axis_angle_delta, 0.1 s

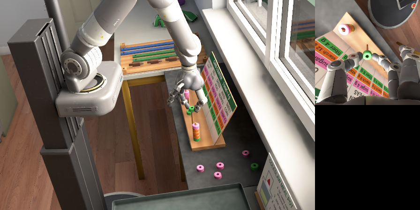R 435 132 128, 0 0 -100, -83 56 0, 23, tips 0 -25 176, 30 96 176, 0 21 178, -30 95 176. Camera 531 -1227 1083, -14 81 -56, 99 10 -11

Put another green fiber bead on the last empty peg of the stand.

position: 0.0 -0.1 -1.9; gripper: 0.8; thumb: 0.0 0.6 -0.2; index: 0.0 0.0 0.0; middle: 0.0 -1.0 -0.3; ring: 0.0 0.0 0.0
